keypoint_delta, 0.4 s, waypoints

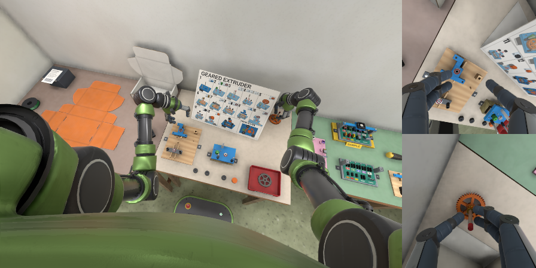R 443 808 532, 0 100 1, 37 1 -93, 15, tips 0 -17 145, 12 16 147, -12 16 147. L -108 733 463, 23 97 6, 94 -24 23, 60, tips 0 39 145, 12 -38 146, -12 -38 147. Base. Head 13 63. Camera 861, 0 89 45, 100 0 0

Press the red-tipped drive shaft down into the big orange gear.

R514457464482489540478502549t500499500i500499500m500500500 L500500500505499501496501499t500500500i500500500m500500500 B500500500
